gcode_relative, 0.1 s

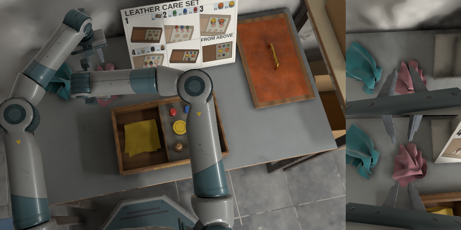R 622 63 72, 20 -3 -98, -17 -98 0, 29. L 773 63 83, 0 0 -100, 13 -99 0, 39. Base. Camera 145 -124 1264, 29 -6 -95, -17 -99 1

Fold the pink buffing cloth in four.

T1 G91 G1 X0.5 Y0.1 Z-2.5
T2 G91 G1 X0.2 Y0.1 Z-2.6
